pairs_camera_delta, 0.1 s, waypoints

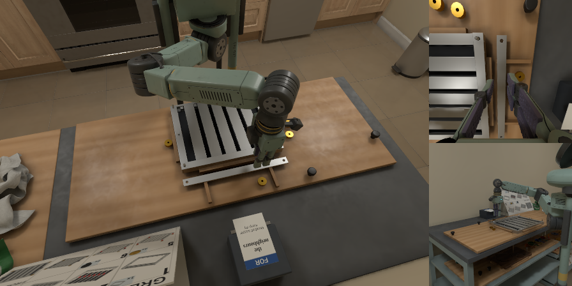R 127 38 676, 1 55 84, 23 81 -53, 26. Base. Camera 1556, -1 -55 -84

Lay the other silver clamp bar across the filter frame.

position x=+0 y=+21 z=+22 rotation rx=-0.1 ry=+0.3 rz=+0.5 grip=+4 | base forward=+0 left=+0 turn_left=+0.0
